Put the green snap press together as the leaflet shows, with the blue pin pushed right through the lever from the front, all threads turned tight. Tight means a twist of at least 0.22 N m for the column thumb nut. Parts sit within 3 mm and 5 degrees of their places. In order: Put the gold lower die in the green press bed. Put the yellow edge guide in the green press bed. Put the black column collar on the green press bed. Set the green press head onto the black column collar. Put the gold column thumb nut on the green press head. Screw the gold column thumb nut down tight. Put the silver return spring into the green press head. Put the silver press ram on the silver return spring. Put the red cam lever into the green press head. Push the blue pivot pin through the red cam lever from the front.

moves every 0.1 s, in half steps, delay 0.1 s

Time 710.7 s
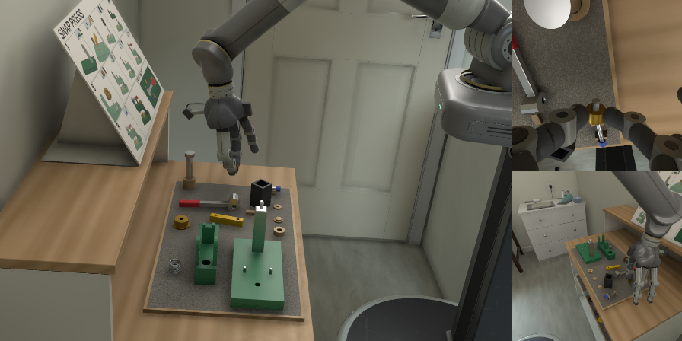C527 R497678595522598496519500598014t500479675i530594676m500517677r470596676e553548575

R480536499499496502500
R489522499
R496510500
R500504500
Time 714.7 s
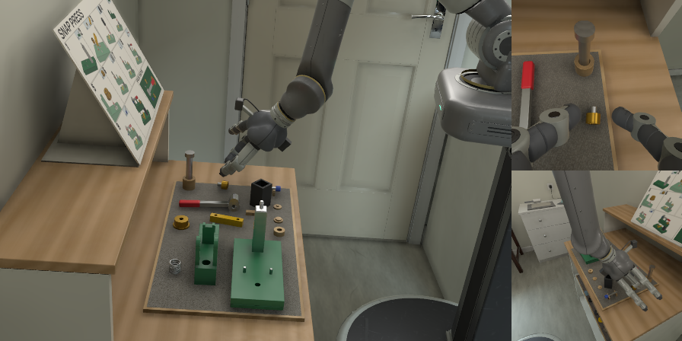C527 R496673595437576515517494598033t500471676i530623659m500527678r470625657e565525593

R500498500503498512500
hold
hold
hold
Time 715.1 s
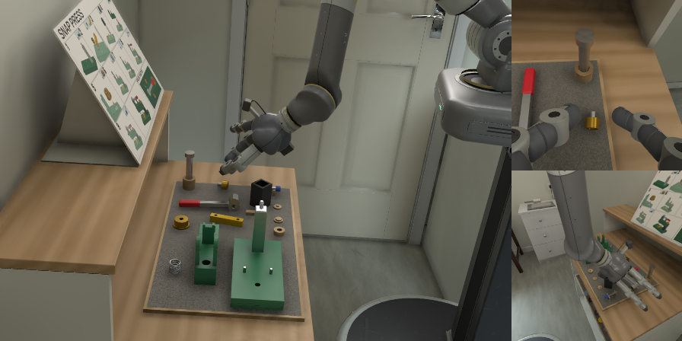C527 R496673595431570516517494598033t500471676i530623659m500527678r470625657e563527594

R500510500500502500500
R500522500
R500538500500502500500
R500548500500504500500
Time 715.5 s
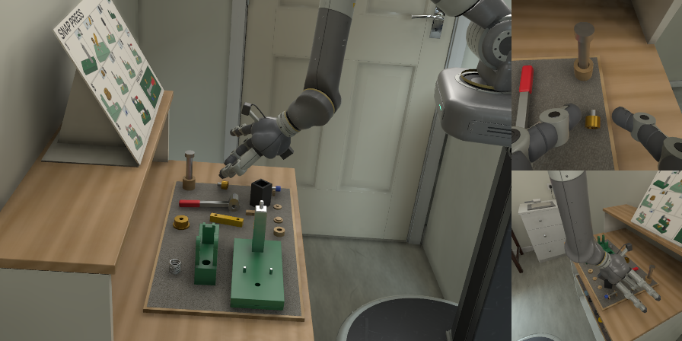C527 R496677595431571517518494598033t500471676i530623659m500527678r470625657e560532594

R500546500
R500536500
R500520500
R500510500
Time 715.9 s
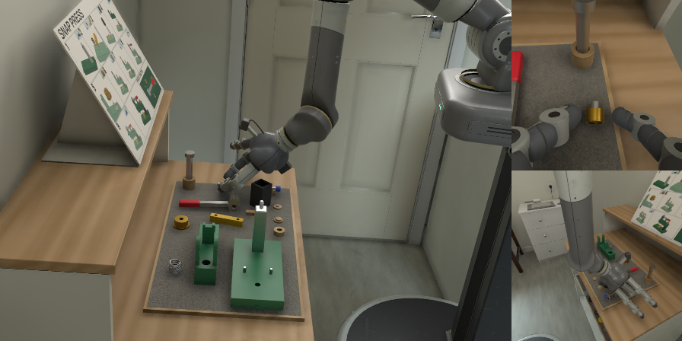C527 R496685595431571518520494598033t500471676i530623659m500527678r470625657e555539593

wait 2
R502500501
hold
Rt500503500i500502498m500496500
R500502500500498500500t500504500m500495500
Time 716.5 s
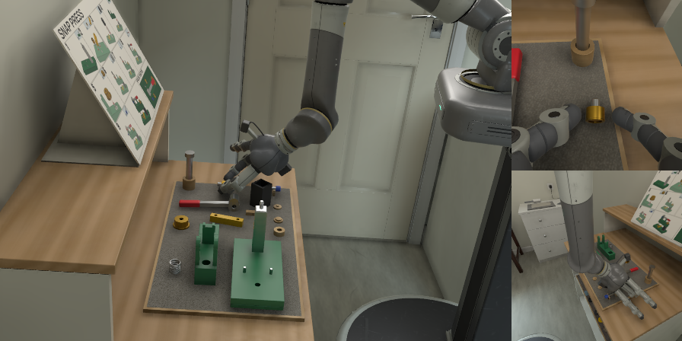C527 R496686595431571518519494598033t500471676i530623659m500527678r470625657e555540593

R500502500500496500500
R501504503500496500500t500504500m500495500
Rt500505500m500495500
Rm500495500
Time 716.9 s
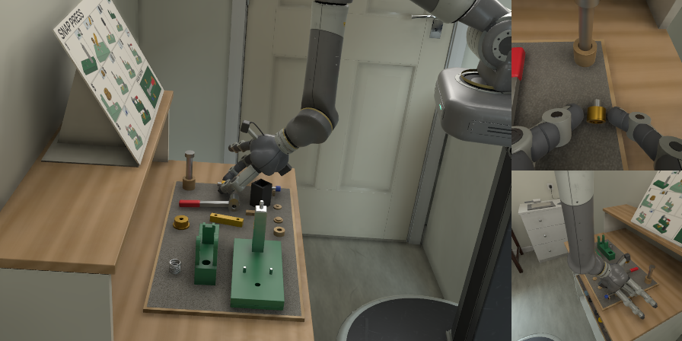C527 R496686594431570516517494598025t500473676i530622660m500521678r470625657e555540595

Rt500505500m500495500
Rt500506500m500501500
Rm500502500
R500506504501500498500t500507499
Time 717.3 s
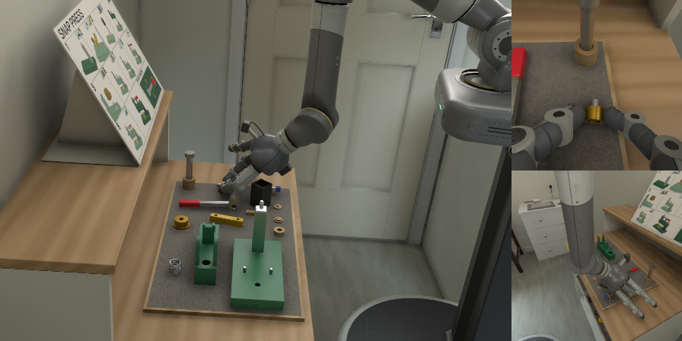C527 R496686594430570516517494598020t500476677i530622660m500519678r470625657e555540595

Rt500507499
R502506505t500507499
Rt500507499
R502504505t500503499m500498500
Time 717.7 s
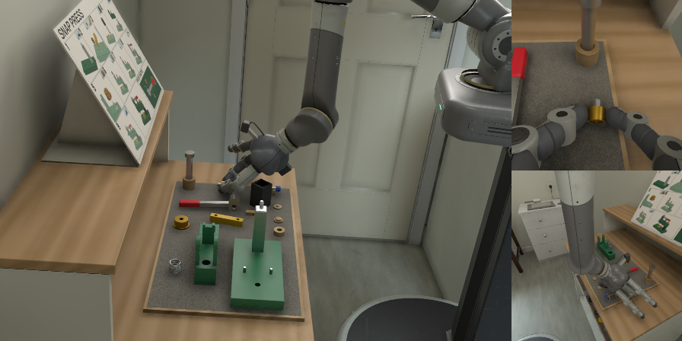C527 R496686594430570515516495599019t500478677i530622660m500520678r470625657e555540595

R502500505t500506498i500501499m500492498r500498502
R501494503501500498500t500508496i500497502m500487495r500493506
R503478488500492496500t500508497i500493505m500486495
R505462471498482490500t500505498i500492506m500493497r500492506
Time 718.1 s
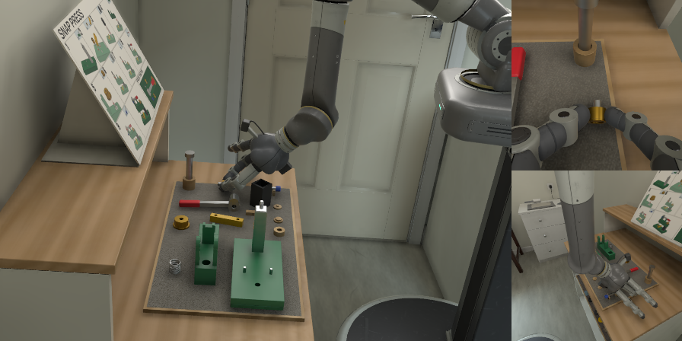C527 R496684593431572514514494599008t500483675i530616665m500514676r470620661e556537595

R506458459498476486500m500498500r500492506
R507462452500470482500t500502500m500501501r500492506
R509466449501468480500i500502499m500498500r500492505
R508468451501468480500t500501502i500517487m500500503r500512491
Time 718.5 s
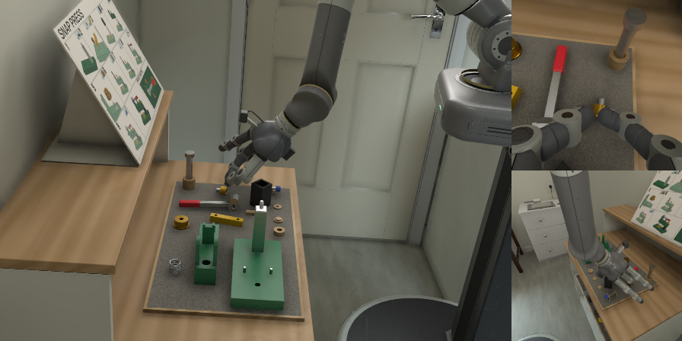C527 R498676583439580500492494600001t500486674i530608670m500511676r470611668e564525595

R506468450501468480500t500501502
R507468448502468481500t500502501m500500502
R508468446504468482500t500504500m500496500
R505468447505468480500t500502500m500498500
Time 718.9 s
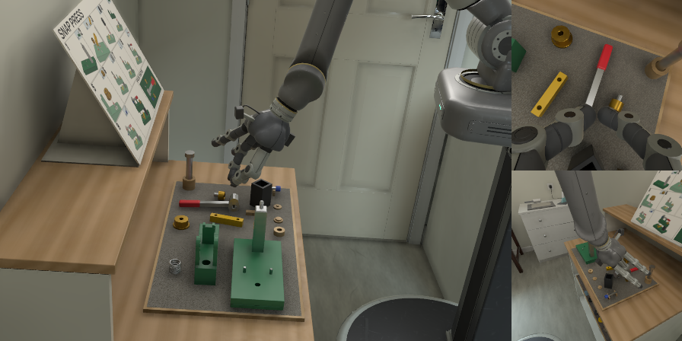C527 R500670573451586489470495595000t500487676i530622660m500511678r470624658e569519594

R505468447507468481500t500503499i500502498m500494498r500499501
R505468447508470484500t500507497i500498502m500488495r500494505
R508468446508470484500t500509496i500493505m500485493r500493506
R507470448509468482500t500504499i500489508m500494498r500493506
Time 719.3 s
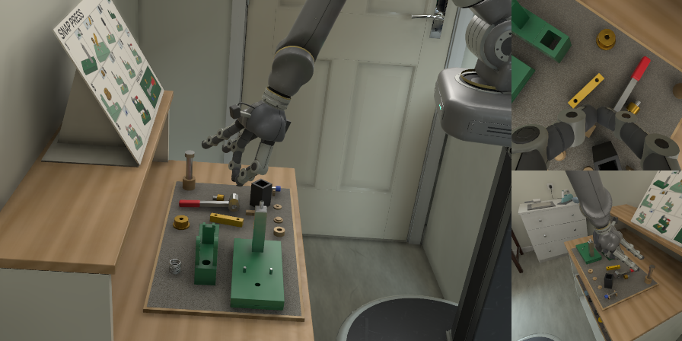C527 R502663561466593485448495585000t500489675i530621661m500508678r470622660e574515589

R505470447510468483500t500502500i500493506m500497499r500492506
R508470446511468485500t500501500i500501500r500493505
R509468444513468486500t500502499i500506495r500497502
R508468446513470486500i500506495r500497502
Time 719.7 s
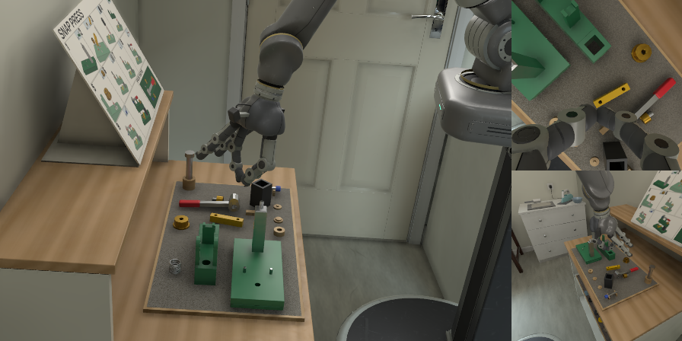C527 R504655547483598487426496567000t500488676i530612668m500508678r470612667e577513580

R506470445515470487500i500502499
R506472445514468489500i500497502
R509470444514468489500
R508470446516470490500t500502499i500499500
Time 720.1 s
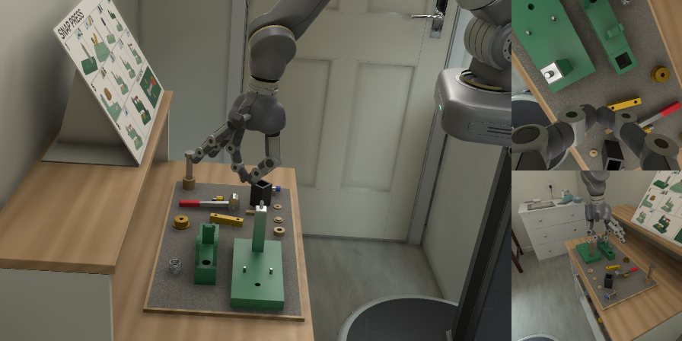C527 R506648535494600495411497546000t500488676i530611668m500508678r470611668e577514572

R509470444517470493500i500499500
R509470444519468493500m500497498
R509470444519468493500
R509470444518468495500
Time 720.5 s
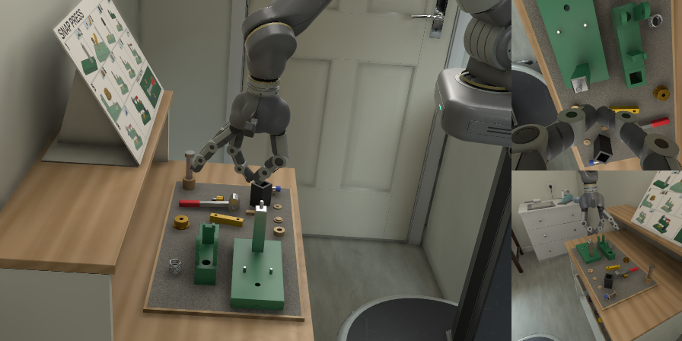C527 R508641523499600508403497523000t500489676i530610668m500509678r470611668e578517562

R511472445518468495500
R511472445519470498500
R511470443519470498500
R511470443519468498500
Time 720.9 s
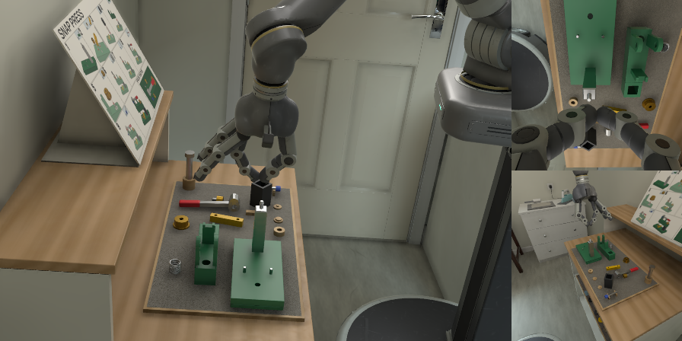C527 R510636512498598520400497502000t500489675i530610668m500509678r470611668e579520555

R511470445519468502500
R512472446519468502500t500501499
R512474446518468504500
R511482450520468505500
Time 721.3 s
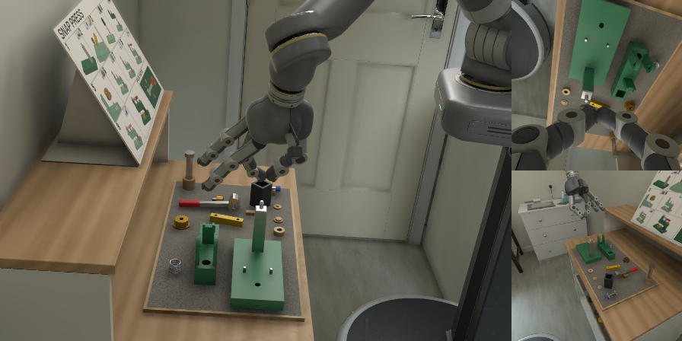C527 R513629500491594532403498477000t500488675i530610668m500509678r470611668e583524544

R510498456520470505500m500497499
R508520464517470506500
R507550477516468508500
R506572487517468510500e508528470
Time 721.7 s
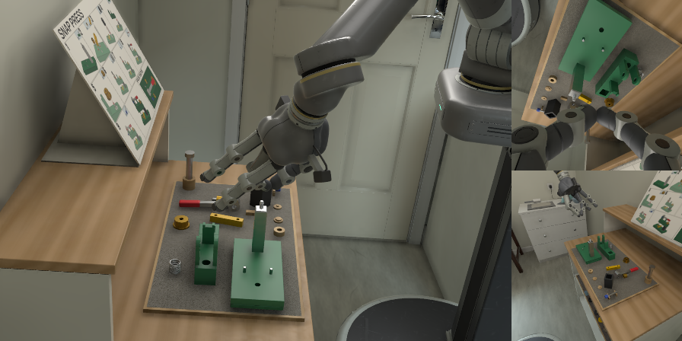C527 R514632491476587542413499451000t500488675i530610668m500509678r470611668e587531532

R503592493516468512500
R504604497515466511500
R504608500513468511500
R504608502512468512500
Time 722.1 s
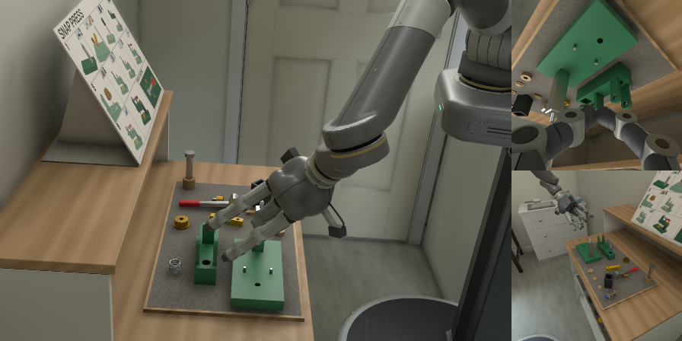C527 R515654490458579544427500431000t500488675i530610668m500509678r470611668e589540524

R504604502512470512500
R504590500510472511500
R504566502505480509500
R501540503501488507500
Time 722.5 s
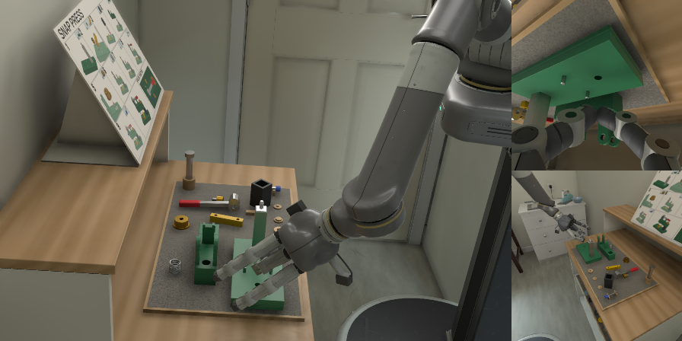C527 R515674490443572540442501418000t500488675i530610668m500508678r470611668e592550517

R499516502500494504500
Rm500496499
Rt500502500
hold
Rt500502499
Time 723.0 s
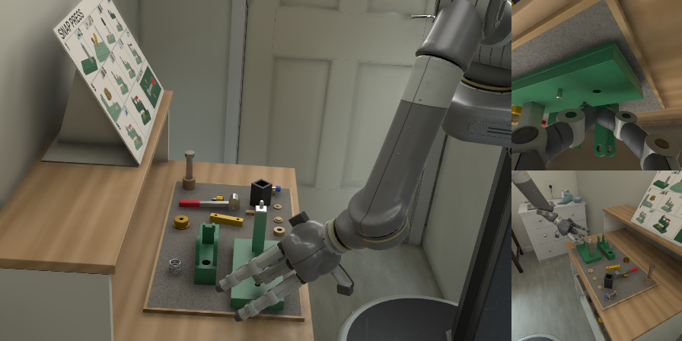C527 R515676490441571539445500417000t500488676i530610668m500508678r470611668e592551516

hold
R500496500t500500499i500501499m500499499r500501499
R500490500t500493500i500507495m500508500r500506495
R501474503t500484500i500512491m500517500r500512491
R501452503t500482501i500513490m500519501r500513490
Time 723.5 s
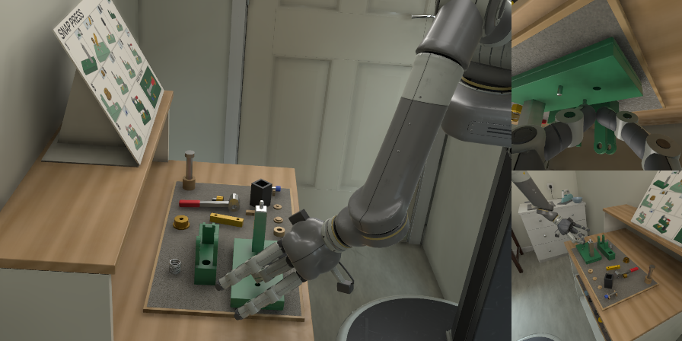C527 R515673490441571539445500417008t500483675i530616664m500514678r470616664e593549516

R500428500i500508494
R500412500t500493500i500505497m500507500
R498402499t500498500
R499396502
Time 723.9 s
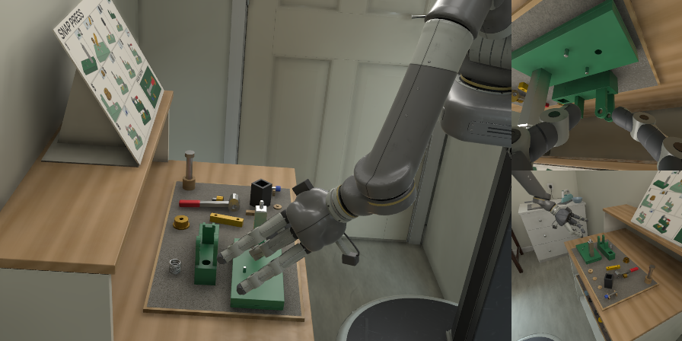C527 R515655490441571538445499416034t500470676i530625656m500528678r470624657e596536522

R495402515498506495500
R487420540494514488500
R478456565490520484500
R473500580487524481500
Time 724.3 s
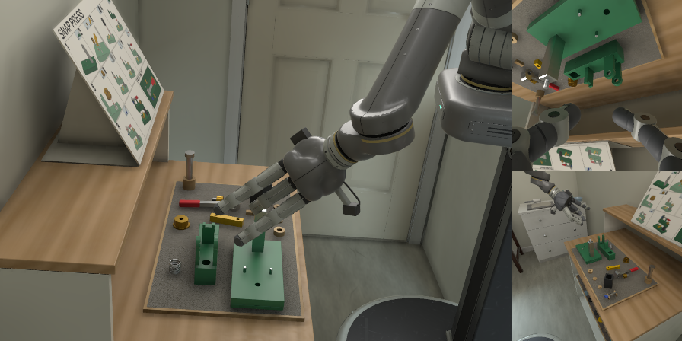C527 R513638496447575539440500420034t500470676i530624658m500528678r470624657e597526529

R470530586485526480500
R471540588483528481500
R473542589482526482500
R471540588480526482500e441502567
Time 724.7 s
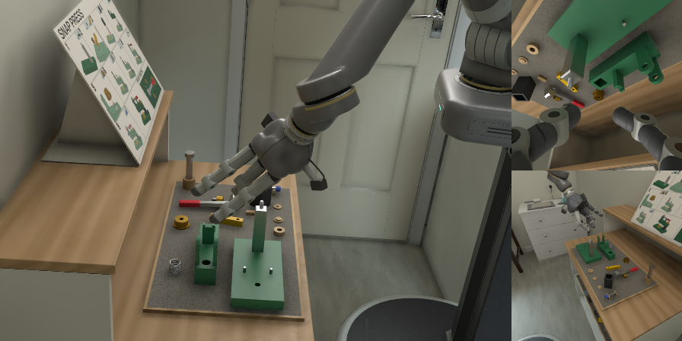C527 R507646517469587538424501436034t500470676i530624658m500528678r470624657e584523544

R471542588479526483500e441506574
R470542590478528485500e447508574
R475542590478528485500
R475542590476526486500
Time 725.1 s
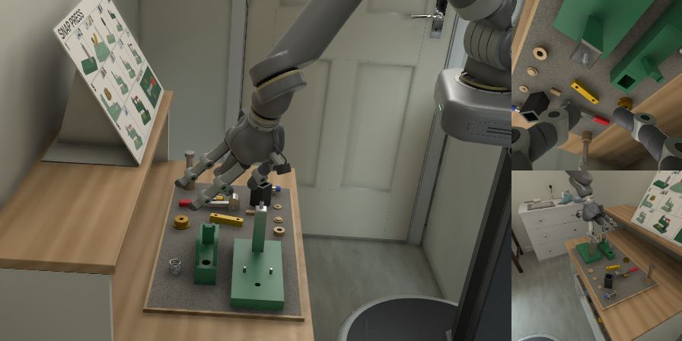C527 R501655537487595528412502453034t500470676i530624658m500528678r470624657e572525560

R472544591475526488500
R472542591477526489500
R475542590476526491500
R475542590475528492500
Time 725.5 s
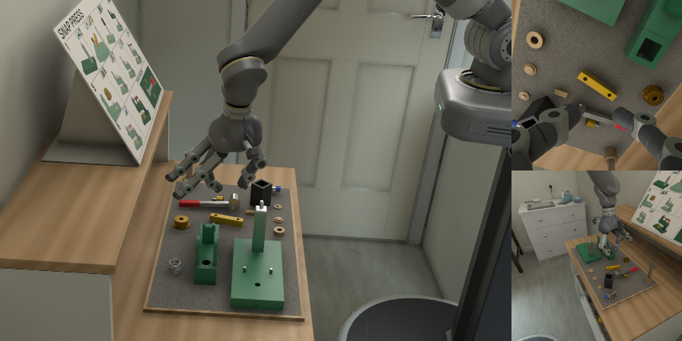C527 R495665557500599511404503471034t500470676i530624658m500528678r470624657e562530579

R476542588474526494500
R476538582476524495500
R482530565480520495500
R488520543487512498500
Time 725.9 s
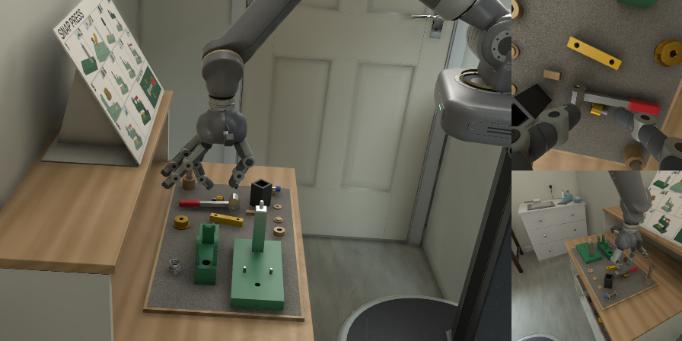C527 R491674574505600493401504488034t500470676i530624658m500528678r470625657e557537599

R495512524493508501500
hold
R500500500500500500500
hold
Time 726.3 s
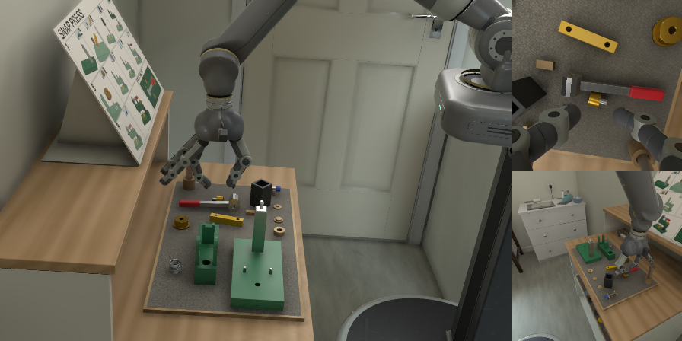C527 R490675577505599490400504492034t500470676i530624658m500528678r470624657e556539602

hold
R501504503500508500500
R499510506500516500500
R501518507499522502500
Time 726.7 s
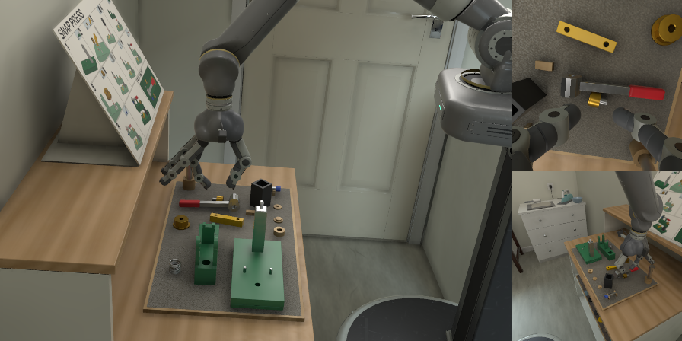C527 R490676577504599490400504497034t500470676i530624658m500528678r470624657e556539602

R501526507501524503500
R502530505502516501500
R502530501r500502498
R501524498
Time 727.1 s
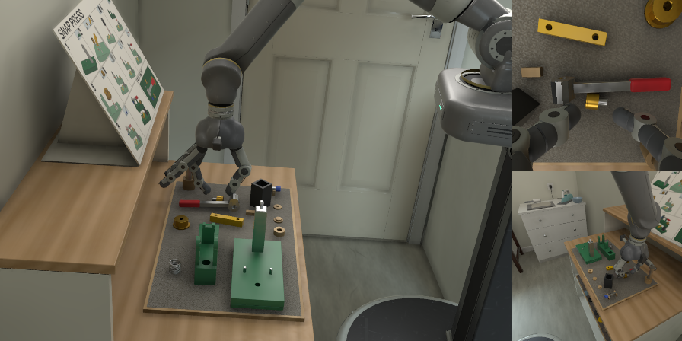C527 R490683578502599490400503509034t500470676i530624658m500528678r470625657e554542601

R499518497r500500499
R499510493
R500504491r500501499
R499500493r500505496
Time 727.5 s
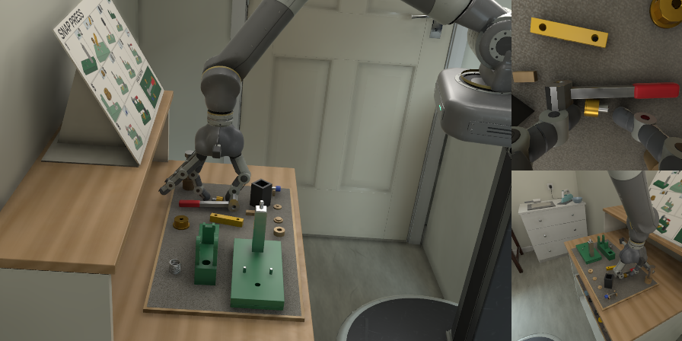C527 R490685577502599490400503509034t500470676i530624658m500528678r470621660e553544600

R500502496r500505496
Rr500503497
hold
hold
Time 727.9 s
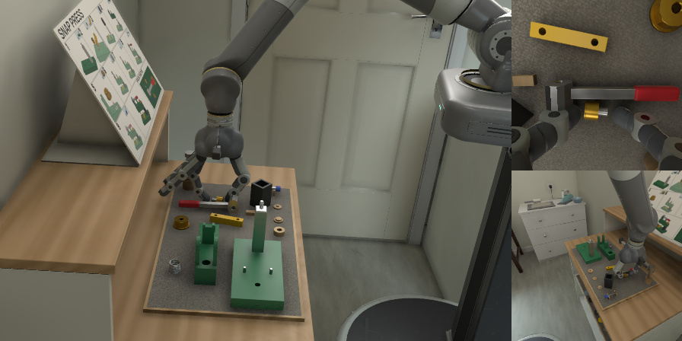C527 R490686576502599490400503509034t500470676i530624658m500528678r470623658e553544600

hold
R501500498t500505500m500495500r500502498
hold
R499500497500502500500t500505500m500495500
Rt500505500m500495500
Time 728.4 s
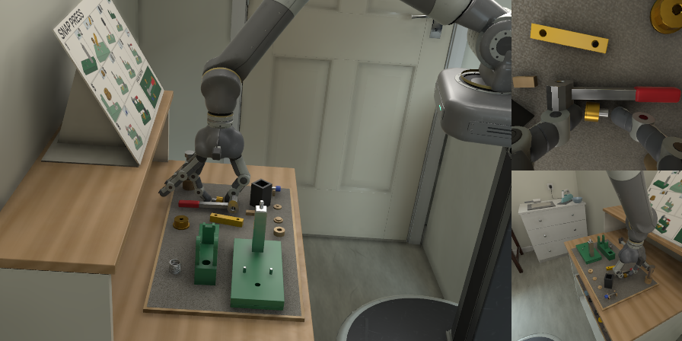C527 R490686576502599490400503509028t500473676i530624658m500525678r470622660e553544600

Rt500505500m500495500
Rt500501500m500499500
Rt500503499i500499500m500494498r500502498
Rt500506498i500496503m500489496r500498501
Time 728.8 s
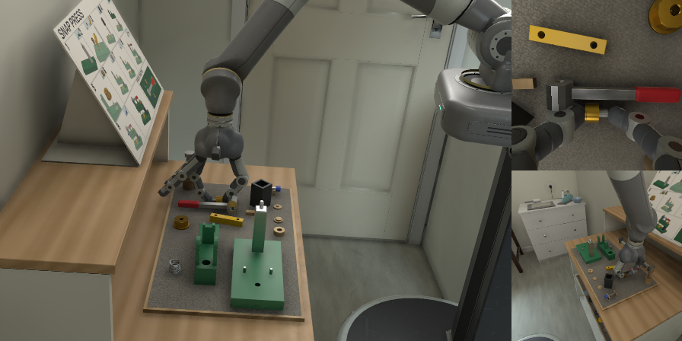C527 R490686576502599490401503510023t500476676i530624658m500523679r470621660e553544600

Rt500508497i500492507m500486495r500494505
Ri500492506m500488496r500493506
R500498500t500509497i500494504m500487496r500494504
Ri500495504r500495504
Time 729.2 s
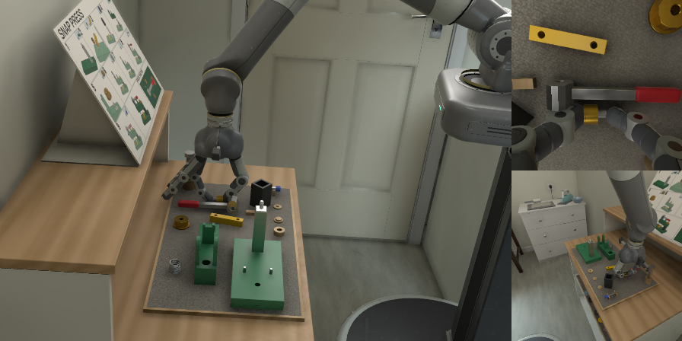C527 R490686576502599490401503510019t500477676i530613666m500520678r470614666e553544600

Ri500493505r500495503
Ri500492505r500494504
R500498500i500496502m500487495
R500492500r500495503
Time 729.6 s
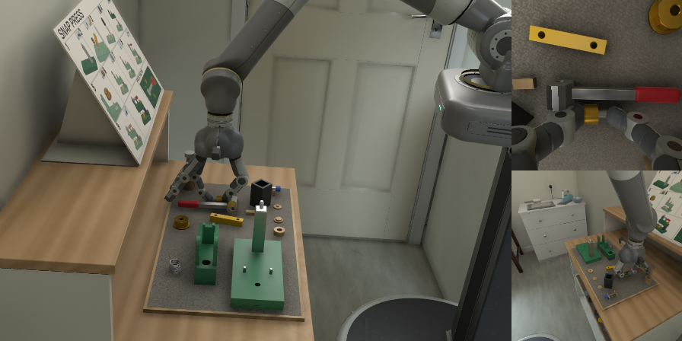C527 R490685576502599490401503510019t500477676i530605672m500520678r470607671e553544600

R500484500i500498501
R500474500i500495503
R502472501
R502476501r500498501
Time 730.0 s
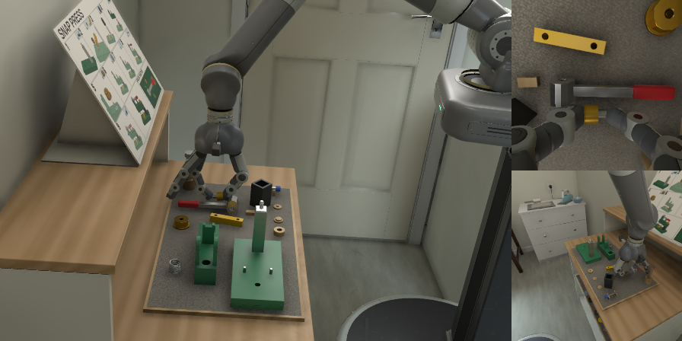C527 R490682576502599490401503510019t500477676i530603673m500520678r470603673e554542600

R500484500
hold
R500498500
Rr500498501
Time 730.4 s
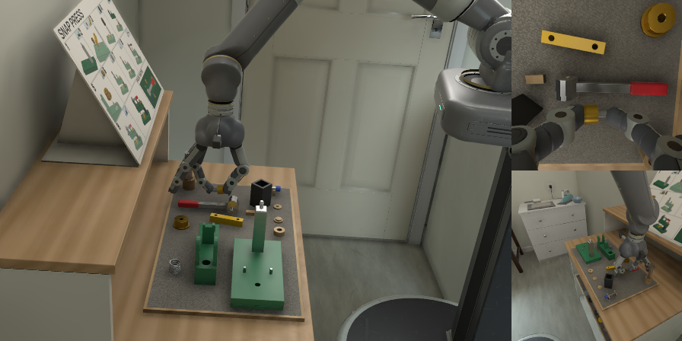C527 R490678576502599490401503510019t500477676i530600675m500520678r470602674e556539600

hold
R500492500
R500480500
R502458496
R503432488
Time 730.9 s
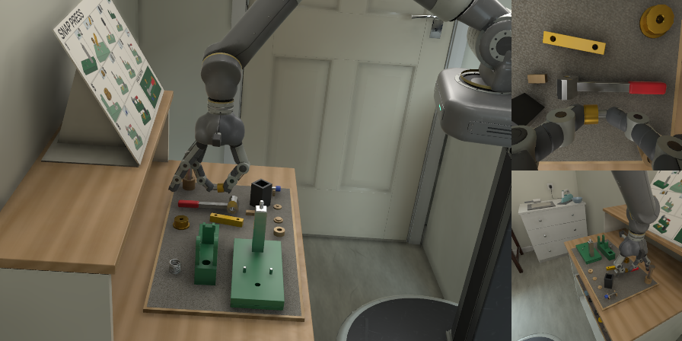C527 R490675575502599490401503510019t500477676i530600675m500520678r470600674e557536600

R509418471
R519422447
R525436423
R531456408498498499500
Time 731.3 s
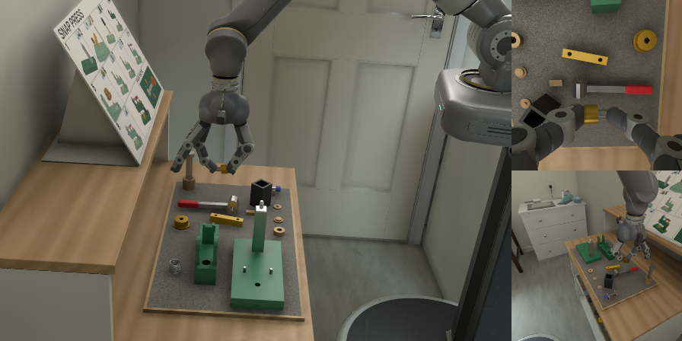C527 R493659567501599490401502510019t500477676i530600675m500520678r470600674e565525594

R530468404e518478462
R533472403e517482459
R533470403e517484455
R534472401e518486453
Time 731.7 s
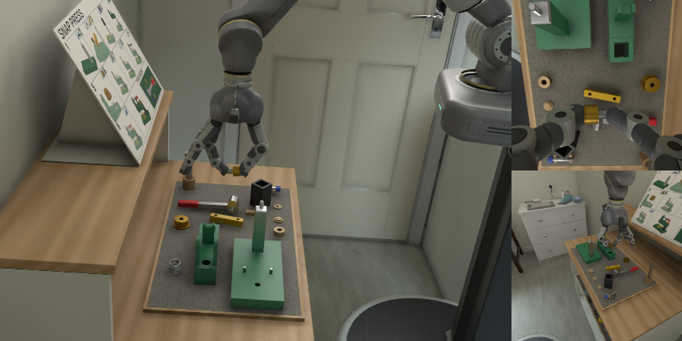C527 R499652548502599489400503509019t500477676i530600675m500520678r470600674e568521587

R531472402500498500500e516490452
R533472403e515492454
R534472401
R533472403
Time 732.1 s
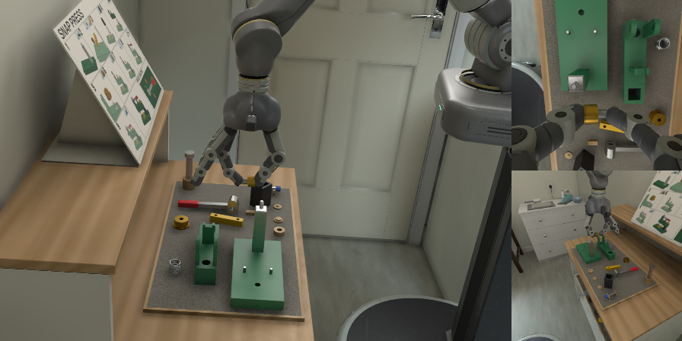C527 R507645523502599489400503508019t500477676i530600675m500520678r470600674e573518574

R533472403
R531472402
R531480402500498500500
R533494403
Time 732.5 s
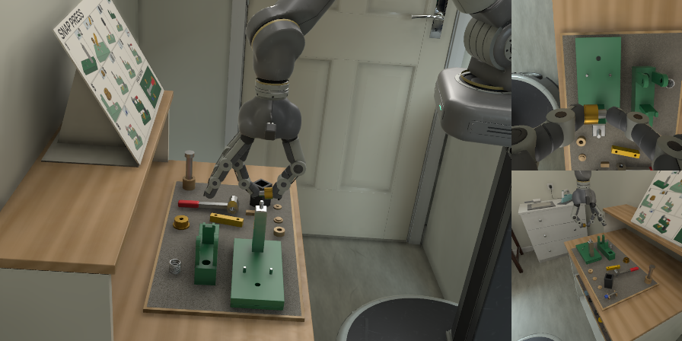C527 R514639504502599489400503509019t500477676i530600675m500520678r470600674e576518566

R528524418
R520566445
R508594473
R503604490
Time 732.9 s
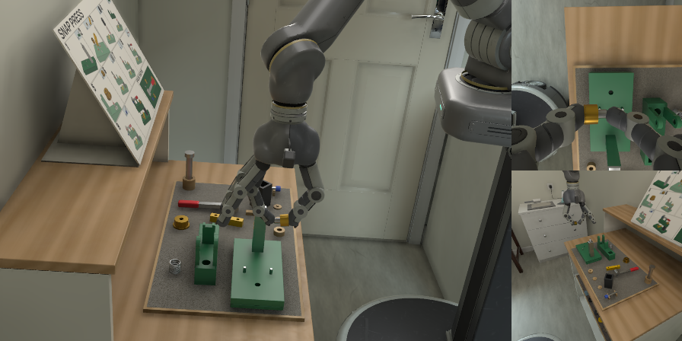C527 R520645486502599490400503508019t500477676i530600675m500520678r470600674e575524555

R500604500
R501598503
R499578502
R499550502
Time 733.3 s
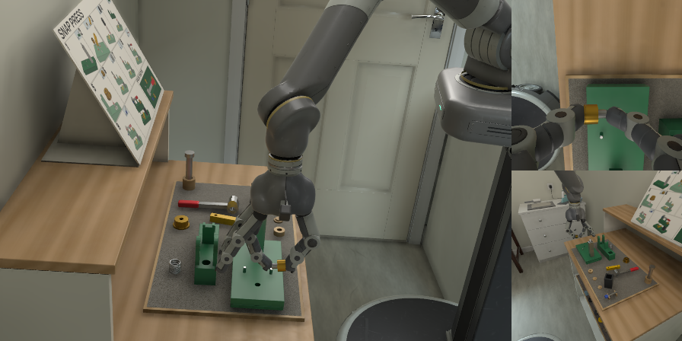C527 R520670485502599490400503508019t500477676i530600675m500520678r470600674e568539548

R499524502
R501510503
hold
hold
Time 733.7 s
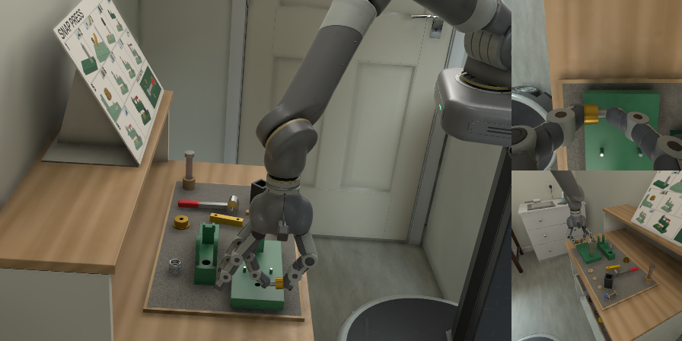C527 R520675485502599489400503508019t500477676i530600675m500520678r470600674e567541548

hold
hold
R500504500
R500510500
R502514501
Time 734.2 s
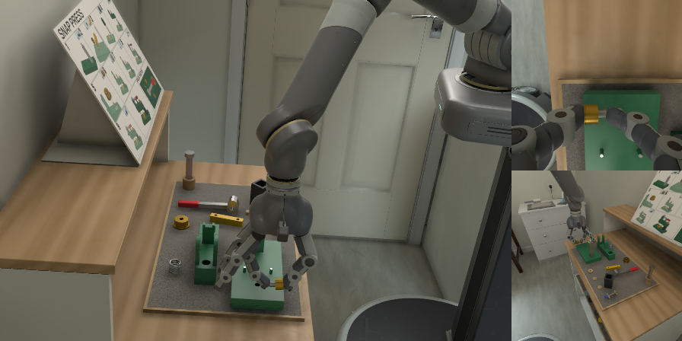C527 R520677485502599489400503508019t500477676i530600675m500520678r470600674e567541548

R502514501
R500510500
R499504502
R499502502
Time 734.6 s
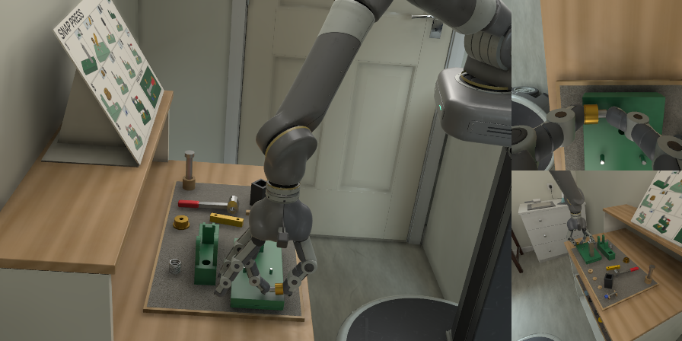C527 R520679485502599489400503508019t500477676i530600675m500520678r470600674e566543547

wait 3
Rt500504499m500493498
Rt500499500m500499500
Rt500498500m500501500
Rt500497500m500503500
Rt500497500m500504500
